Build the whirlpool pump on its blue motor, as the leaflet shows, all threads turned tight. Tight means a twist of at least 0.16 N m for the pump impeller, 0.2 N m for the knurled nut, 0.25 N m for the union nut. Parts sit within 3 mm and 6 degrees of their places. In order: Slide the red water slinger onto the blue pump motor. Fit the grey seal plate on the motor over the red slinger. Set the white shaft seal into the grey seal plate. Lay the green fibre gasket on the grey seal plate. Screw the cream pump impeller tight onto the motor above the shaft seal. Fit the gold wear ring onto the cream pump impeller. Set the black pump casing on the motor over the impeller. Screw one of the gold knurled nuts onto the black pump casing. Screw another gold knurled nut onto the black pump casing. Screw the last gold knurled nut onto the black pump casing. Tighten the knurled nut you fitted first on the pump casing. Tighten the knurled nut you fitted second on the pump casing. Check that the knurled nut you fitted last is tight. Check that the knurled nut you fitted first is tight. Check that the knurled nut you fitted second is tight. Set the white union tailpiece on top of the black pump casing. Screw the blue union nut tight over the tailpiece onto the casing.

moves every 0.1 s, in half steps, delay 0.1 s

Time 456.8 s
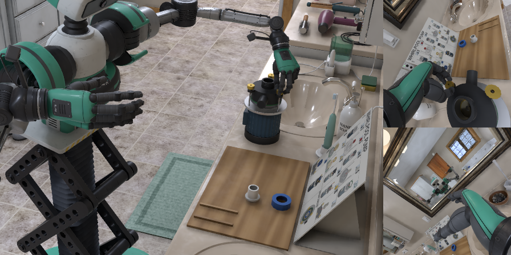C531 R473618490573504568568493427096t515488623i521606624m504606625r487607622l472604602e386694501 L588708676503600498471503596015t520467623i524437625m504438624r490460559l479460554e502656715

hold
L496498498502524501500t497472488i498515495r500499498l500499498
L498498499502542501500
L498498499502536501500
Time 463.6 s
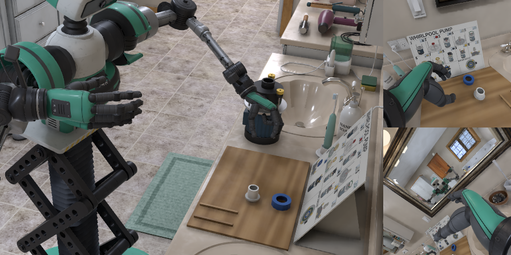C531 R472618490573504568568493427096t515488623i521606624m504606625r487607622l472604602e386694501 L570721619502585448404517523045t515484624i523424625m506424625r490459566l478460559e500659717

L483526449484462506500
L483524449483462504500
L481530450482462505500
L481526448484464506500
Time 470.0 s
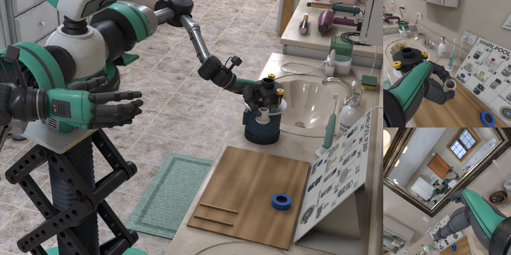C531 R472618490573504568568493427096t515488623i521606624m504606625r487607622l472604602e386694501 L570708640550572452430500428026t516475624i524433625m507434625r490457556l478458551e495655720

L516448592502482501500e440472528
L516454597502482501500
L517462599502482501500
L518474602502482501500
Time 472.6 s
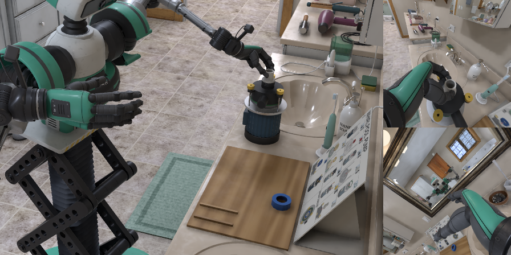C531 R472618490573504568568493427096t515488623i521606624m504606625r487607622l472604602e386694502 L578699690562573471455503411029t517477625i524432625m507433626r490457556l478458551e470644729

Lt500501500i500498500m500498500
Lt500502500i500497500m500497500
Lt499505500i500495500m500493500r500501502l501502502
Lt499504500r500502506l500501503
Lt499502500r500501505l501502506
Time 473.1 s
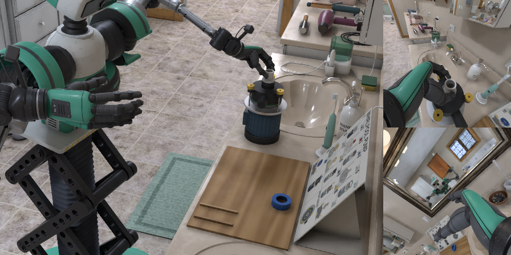C531 R472618490573504568568493427096t515488623i521606624m504606625r487607622l472604602e386694502 L578699690562573471455503411037t516480625i524427625m507428626r490458557l478459552e471644729

Lr500501503
Lr500500502l500500503
Lr500500502l500500502
Lr500500502l500500502
Lr500500502
Lr500500502
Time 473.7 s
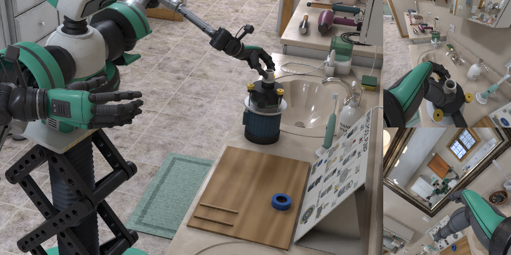C531 R472618490573504568568493427096t515488623i521606624m504606625r487607622l472604602e386694502 L578699690562573471455503411040t516481625i524426625m507425626r490459564l478461559e471644729

L500490500t499503500i500497501m500497500
L500472500r500501501
L501454487502502501500i500497500
L503444464504506506500
L506452433507510510500t500501500
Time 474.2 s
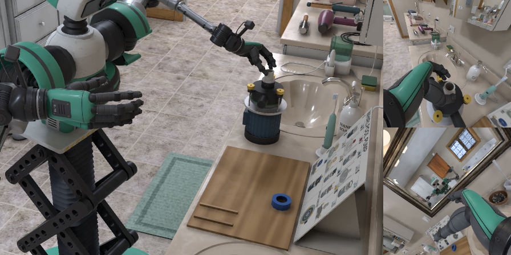C531 R472618490573504568568493427096t515488623i521606624m504606625r487607622l472604602e386694502 L578693689561574471454504411046t515483625i524423626m507422626r490460566l478460559e471643729

L507476405509514515500
L507502390510516517500
L509518386512516518500
L508528388512516516500
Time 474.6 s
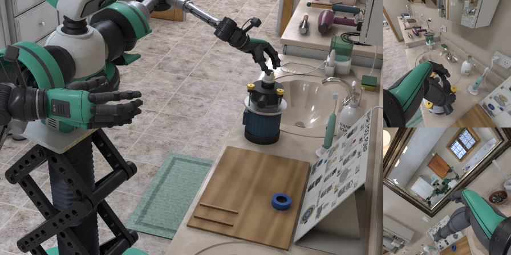C531 R472618490573504568568493427096t515488623i521606624m504606625r487607622l472604602e386694502 L579689672552580471446504416047t515484625i524422625m507422626r490460566l478460559e482647726

L508538392513516515500
L506548398514516513500
L507558400514516513500
L506562402516516514500e573546429
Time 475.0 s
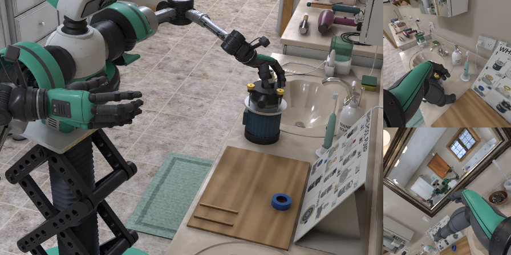C531 R472618490573504568568493427096t515488623i521606624m504606625r487607622l472604602e386694502 L580697650539588473437505422047t515484625i524422625m507422626r490460566l478460559e501657716

L506562402516516514500
L506558402514516513500
L504562401514516513500
L506562402514516513500
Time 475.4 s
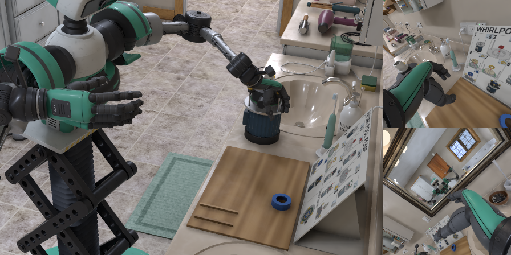C531 R472618490573504568568493427096t515488623i521606624m504606625r487607622l472604602e386694502 L581710630527594480428506431047t515484625i524422625m507422626r490460566l478460559e515666701

L506562402514516513500
L506560402514516513500e535526402
L506562402514516513500
L508560403514514513500
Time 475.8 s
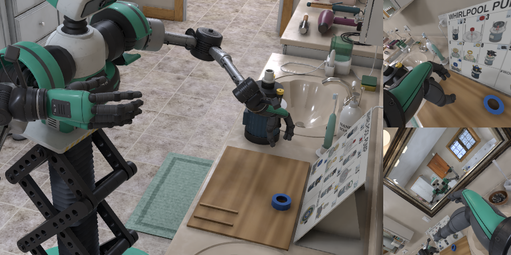C531 R472618490573504568568493427096t515488623i521606624m504606625r487607622l472604602e386694501 L582724608514598488419505441047t515484625i524422625m507422626r490460566l478460559e524675676

L506562402514514513500
L505564408515514511500
L505568419513514510500
L504566441508510508500
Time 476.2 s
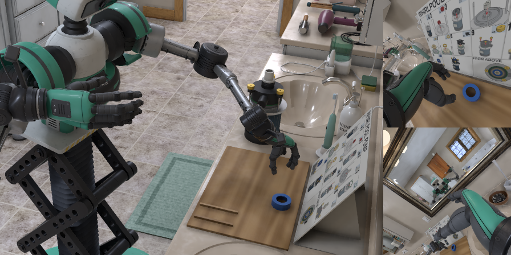C531 R472618490573504568568493427096t515488623i521606624m504606625r487607622l472604602e386694501 L582738589504600498414502450047t515484625i524422625m507422626r490460566l478460559e525680653

L503558469503506503500
L501540492
L501518503e499500497
hold
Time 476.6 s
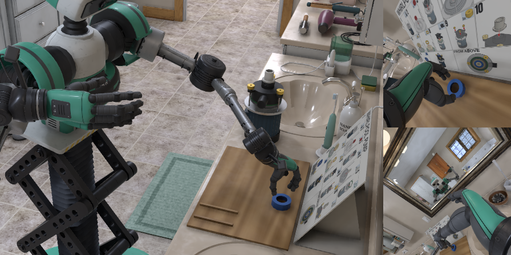C531 R472618489573504568568493427096t515488623i521606624m504606625r487607622l472604602e386694501 L583748583501600501412501453047t515484625i524422625m507422626r490460566l478460559e523683646

hold
hold
L500514500t500505500i500495500m500495500
L502528501499500502500t500511500i500489500m500489500
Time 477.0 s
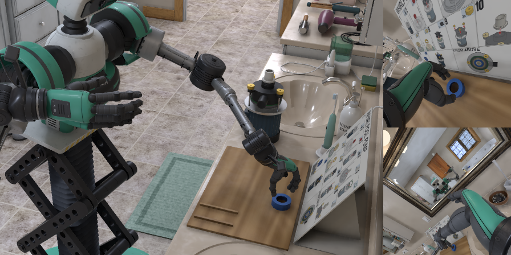C531 R472618490573504568568493427096t515488623i521606624m504606625r487607622l472604602e386694502 L583748583501600500412501453047t515484625i524422625m507422626r490460566l478460559e523682647

L500538500t500511500m500489500
L500534500
L500526500
L500518500
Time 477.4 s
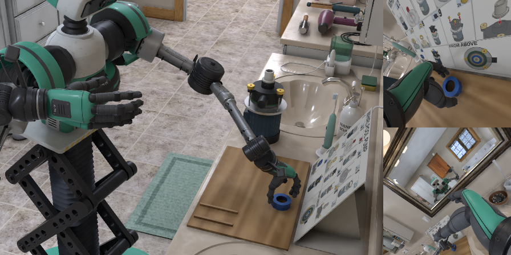C531 R472618490573504568568493427096t515488623i521606624m504606625r487607622l472604602e386694502 L583755583500600500412500453069t515495625i524412625m507411626r490460566l478460559e521685645

L500510500
L499504502
hold
hold
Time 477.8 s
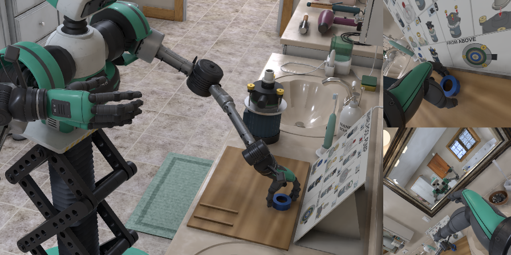C531 R472618490573504568568493427096t515488623i521606624m504606625r487607622l472604602e386694502 L583758583500600500412500453070t515496625i524411625m507411626r490460566l478460559e521686644

Lt500498500i500503500m500503500
Lt500496500i500506500m500505500
hold
Lt500496500i500505500m500505500
Lt500496500i500505500m500505500
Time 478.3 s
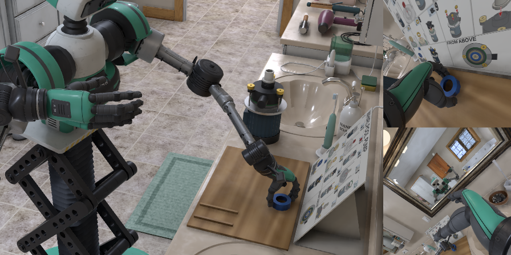C531 R472618490573504568568493427096t515488623i521606624m504606625r487607622l472604602e386694502 L583758583500600500412500453062t515493625i524417625m507415626r490460566l478460559e521686644

Li500505500m500506500
Lt500496500i500505500m500506500
Lt500501500i499500500m500501500
Lt501490500i499504500m499504499r500500499
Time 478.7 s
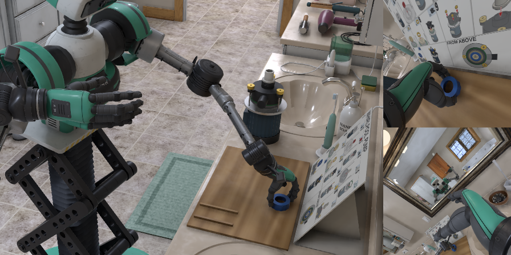C531 R472618490573504568568493427096t515488623i521606624m504606625r487607622l472604602e386694502 L583758583500600500412500453055t515491625i524421625m507420626r490460566l478460559e521686644

Lt501479497i499508499m499508497r500500497l500500498
L500498500t502472495i499512498m499512496l501500497
L500490500i499512498r500500497
L500478500t501473495i499515498m500515497r500500497l501499498
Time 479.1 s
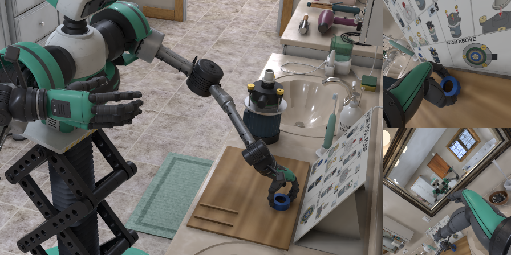C531 R472618490573504568568493427096t515488623i521606624m504606625r487607622l472604602e386694502 L583757583500600500412500453052t516488624i523421625m506421625r490460563l479460557e521686644

L500460500l501500498
L500448500t500474495r500500497l500500498
L499450502
L499460502t500473495r500499497l500500498
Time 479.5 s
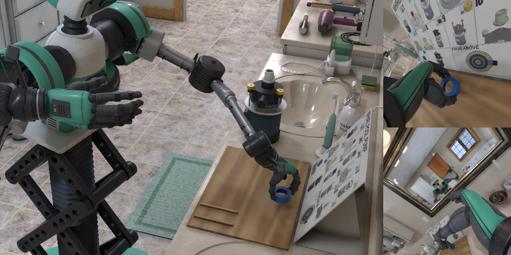C531 R472618490573504568568493427096t515488623i521606624m504606625r487607622l472604602e386694502 L583748583501600500412501453052t515488624i524422625m506421625r490460559l479460554e523683647

L500476500
Ll500499498
hold
Lr500499499
L499496502
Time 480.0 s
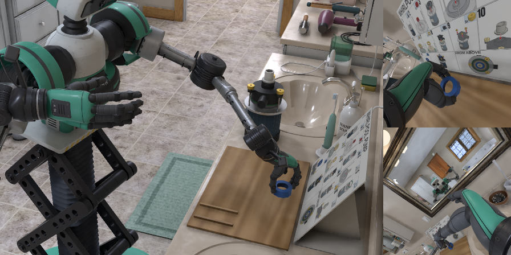C531 R472618490573504568568493427096t515488623i521606624m504606625r487607622l472604602e386694502 L583745583500600500412500453052t514488624i524422625m506421625r490459557l478459552e523682648

L499478508r500499499l500499499e508486517
L499460522500504500500e513478536
L500446550500510500500
L498440580499516502500r499498499
